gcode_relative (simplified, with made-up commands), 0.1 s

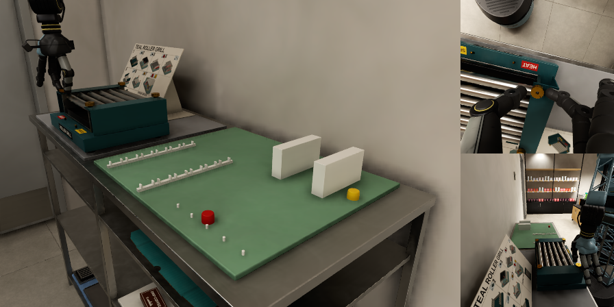R 696 287 162, -1 -5 -100, 19 98 -5, 35, tips 0 -33 176, 30 118 163, 0 26 176, -30 118 162. Base. Camera -88 -853 384, 81 47 -36, 50 -86 0

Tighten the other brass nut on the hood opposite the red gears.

G91 G1 X0.0 Y0.0 Z0.0 A0.0 B0.0 C0.0 S43.7
M100 (index) 0.0 1.6 -1.7
M100 (middle) 0.0 1.3 0.5
